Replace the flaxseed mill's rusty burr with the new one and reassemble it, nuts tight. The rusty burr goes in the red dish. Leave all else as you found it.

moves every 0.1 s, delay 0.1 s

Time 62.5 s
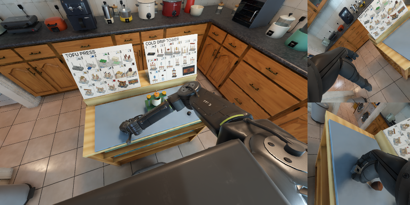C554 R456665309501600501411500546021t513522605i519556605m505555606r492536547l482535543e540586319 L363570261500600500529500404081t513510603i518411604m503411605r489410602l476412586e394532169 E483554

Rt499490500i500515500m500515499r500497503l500499502
Ri500515499m500515499r500498505l500498504
Ri501512499m500508499
Rt500499500i501506499m500499500
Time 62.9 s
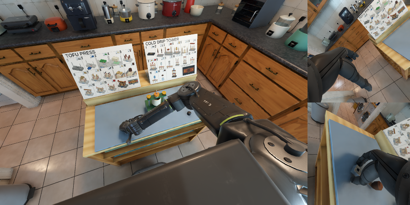C554 R456665309501600501411500546045t513513605i519570605m505570605r492533551l482533546e540586319 L363570261500600500529500404081t513510603i518411604m503411605r489410602l476412586e394532169 E483554

Ri500496501r500500502l501500501
R501493499i500493501m500496501l501500501
R501483499r500500502l501500501
R501468500500501500500l500500501
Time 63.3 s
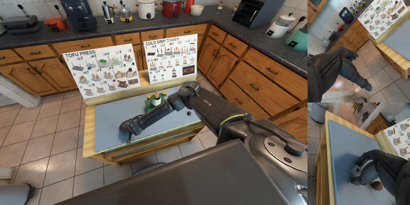C554 R456665309501600501411500546043t513512605i520569605m505567605r492533554l482533548e540586319 L363570261500600500529500404081t513510603i518411604m503411605r489410602l476412586e394532169 E483554

R500455500500503500500r500500502l500500502e503474512
R501442500500507500500e502468513
R501432500500511500500e501464513
R501425500500514500500e500462512
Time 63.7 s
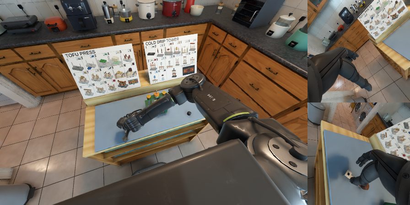C554 R456649309501600501414500550042t513512605i520567605m505567606r492533556l482533550e542578323 L363570261500600500529500404081t513510603i518411604m503411605r489410602l476412586e394532169 E483554

R502421500500515500500e499460511
R507422505500516500500e498449510
R516425512499517500500e503430509
R528435524499519500500e514421505
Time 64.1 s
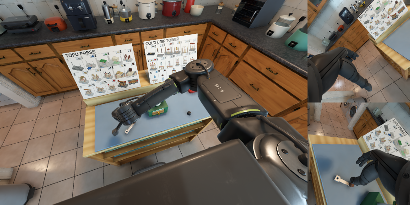C554 R457624310500600501424500564042t513512605i520567605m505567606r492533556l482533550e542565326 L363570261500600500529500404081t513510603i518411604m503411605r489410602l476412586e394532169 E483554

R540450535499521500500e527426500
R550468544500521500500e541445496
R556483550500520500500e551469494
R559495553500518500500e556487492
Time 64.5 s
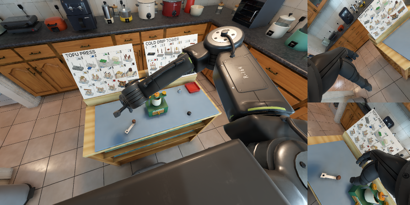C554 R470608322500600501440499580042t513512605i520567605m505567606r492533556l482533550e550542328 L363570261500600500529500404081t513510603i518411604m503411605r489410602l476412586e394532169 E483554

R560502555499517499500
R560504554500516499500
R559505553500516499500
R554504547500514500500
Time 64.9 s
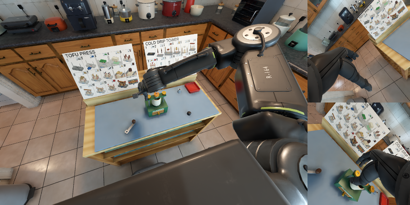C554 R489609340500600500457500590042t513512605i520567605m505567606r492533556l482533550e569539324 L363570261500600500529500404081t513510603i518411604m503411605r489410602l476412586e394532169 E483554

R545504539500512500500
R532502527500508500500
R518501515
hold
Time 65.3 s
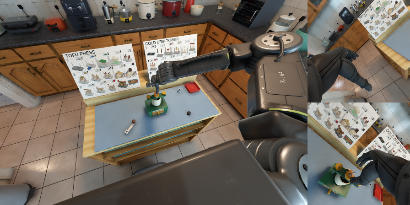C554 R503610353500600499469501595042t513512605i520567605m505567606r492533556l482533550e581542320 L362570261500600500529500404081t513510603i518411604m503411605r489410602l476412586e393532169 E483554

R502500501501501500500
hold
hold
hold
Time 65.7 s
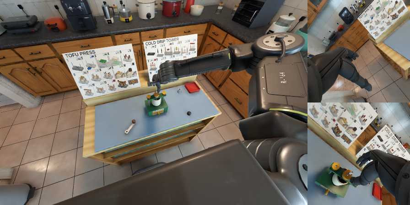C554 R504610354500600500470500595042t513512605i520567605m505567606r492533556l482533550e583542319 L363570261500600500529500404081t513510603i518411604m503411605r489410602l476412586e394532169 E483554

R501507499
R500516499500499500500
R500526498
R501531499
R501529499
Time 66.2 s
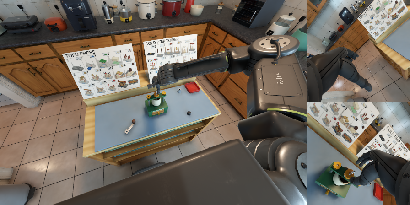C554 R504614354500600500469500595042t513512605i520567605m505567606r492533556l482533550e582544320 L362570261500600500529500404081t513510603i518411604m503411605r489410602l476412586e393532169 E483554

R502524499e494511503
R501515499
R501507499
hold
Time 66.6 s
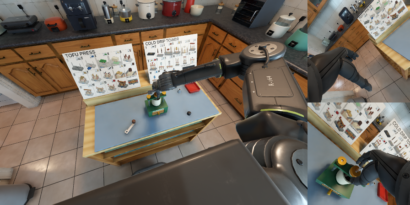C554 R504623354500600500469500595042t513512605i520567605m505567606r492533556l482533550e580548321 L363570261500600500529500404081t513510603i518411604m503411605r489410602l476412586e393532169 E483554

hold
hold
Rt500505500i500495500m500495500
hold
Ri500495500m500494500
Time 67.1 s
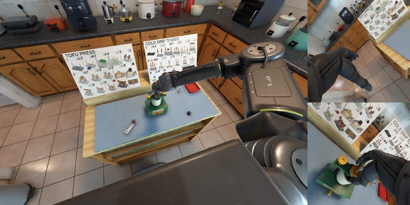C554 R504623354500600500469500595038t513514605i520565605m505564606r492533556l482533550e580549321 L363570261500600500529500404081t513510603i518411604m503411605r489410602l476412586e393532169 E483554

Rt500504500i500495500m500494500
Rt500504500i500495500m500494500
Rt500504500i500495500m500494500
Rt500500499i500494500m500499500
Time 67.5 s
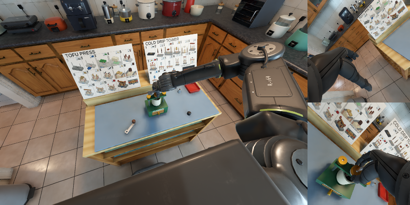C554 R504623354500600500469500595028t513518605i520559606m505558606r492533556l482533550e580549321 L363570261500600500529500404081t513510603i518411604m503411605r489410602l476412586e393532169 E483554

Rt500502500i500499500m500498499
Rt500508498i499497499m500495498r500500499l500500499
Rt501515497i499495498m500492497r500500497l500500498
Rt501517496i499493498m500491497l501500498
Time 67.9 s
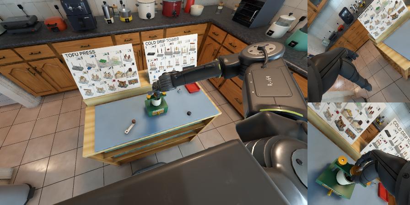C554 R504623354500600500469500595027t513519605i520558606m505558606r492533555l482533549e580549321 L363570261500600500529500404081t513510603i518411604m503411605r489410602l476412586e394532169 E483554

Rl501500498
R501494499i499493498r500500498l501500498
R501484499r500500498
R501470499t500510498i499495499m499493498r500500498l500500498
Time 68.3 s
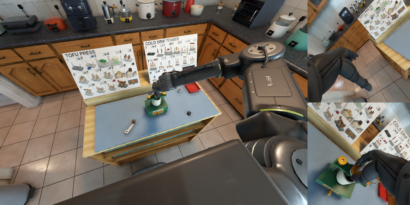C554 R504623354500600500469500595025t513520604i520557605m506558606r492533552l483533547e580548321 L363570261500600500529500404081t513510603i518411604m503411605r489410602l476412586e394532169 E483554

R501457499r500500498l500500498
R496452492r500500498e502473496
R489453481t501512498r500500498l500500498e496473498
R478465464t501513497i500494499m500492497r500501498
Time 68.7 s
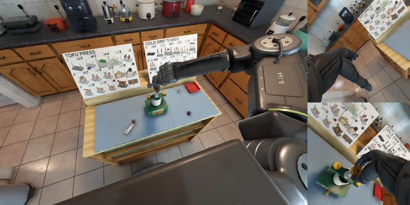C554 R503609353500600500469500595025t513519605i520557605m505558606r492533550l482533545e582543320 L362570261500600500529500404081t513510603i518411604m503411605r489410602l476412586e393532169 E483554

R467481448t501515496i500493498m500491497l500501499e468481510
R460496436t501516496e448475514
R457508432i499493498r499501499e427464512
R460522435l500501499e415468508
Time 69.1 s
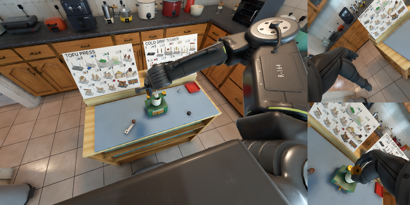C554 R492603336500600500469500595025t513519605i520557605m505557606r492534548l482534544e573535322 L362570261500600500529500404081t513510603i518411604m503411605r489410602l476412586e393533169 E483554

R466539443e413485505
R475555456e423510505
R485569472r500501499e442537507
R493576485e463558508
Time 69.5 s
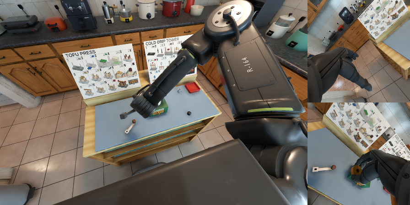C554 R481617318501600500469500595025t513519605i520557605m505557606r491535547l482535543e546529325 L363570261500600500529500404081t513510603i518411604m503411605r489410602l476412586e394532169 E483554

R499580493
R501580497e494579503
R502577498e507583498
R502569499e510573494
